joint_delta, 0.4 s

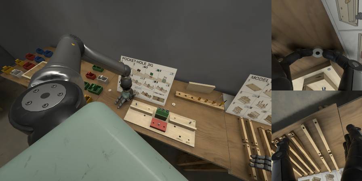R joints 101 59 -125 90 -64 5 31, 518 -432 122, 0 0 -100, 0 100 0, 126, tips 0 -75 145, 23 74 147, 0 74 147, -23 74 147. L joints 82 65 -123 102 -51 -11 -72, 408 400 0, -1 0 -100, 96 -28 0, 19, tips 0 21 128, 23 -100 131, 0 -15 130, -23 -100 132. Torso joints 856. Base. Head 42 53. Camera 110 49 735, 45 40 -80, 67 -75 0

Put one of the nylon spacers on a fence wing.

R500499500499500501500500t500500500i500500500m500500500r500500500 L502498500498494504501485t500496499i500507506m500506498r500508506 B500500500 E500500
